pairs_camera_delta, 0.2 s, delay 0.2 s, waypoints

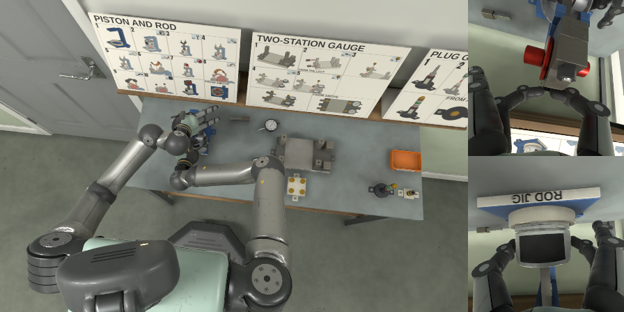R -169 -74 1319, 11 -70 71, -99 -12 3, 77, tips 0 -52 145, 23 78 145, 0 43 145, -23 77 145. L -157 -153 1175, 7 -49 87, -99 4 11, 7, tips 0 15 129, 23 -95 135, 0 -10 130, -23 -94 137. Base. Camera 1307, 0 -27 -96

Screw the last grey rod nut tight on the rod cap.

R: position x=+0 y=+0 z=+0 grip=-14 thumb thumb_x=+0 thumb_y=+14 thumb_z=-1 index index_x=+0 index_y=+1 index_z=+0 middle middle_x=+0 middle_y=-20 middle_z=-4 ring ring_x=+0 ring_y=+1 ring_z=+0 | L: position x=-1 y=+0 z=+1 rotation rx=-0.5 ry=+7.7 rz=+27.1 grip=-7 thumb thumb_x=+0 thumb_y=-7 thumb_z=-4 index index_x=+0 index_y=+8 index_z=+6 middle middle_x=+0 middle_y=+10 middle_z=-5 ring ring_x=+0 ring_y=+9 ring_z=+5 | base forward=+0 left=+0 turn_left=+0.0
